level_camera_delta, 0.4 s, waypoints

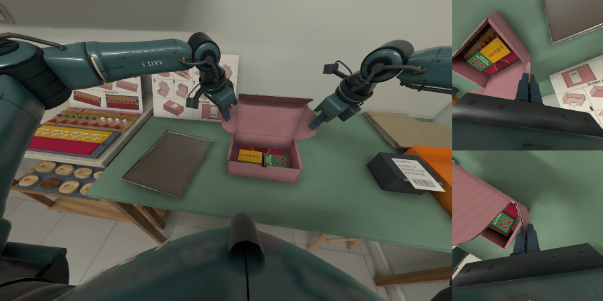R 276 289 394, -15 94 31, 83 -5 56, 2. L 0 289 441, 24 94 24, -57 -6 82, 2. Base. Head 5 46. Camera 461, 0 72 70, 100 0 0

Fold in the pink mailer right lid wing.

R478502492498552504498 L518502486499447496498
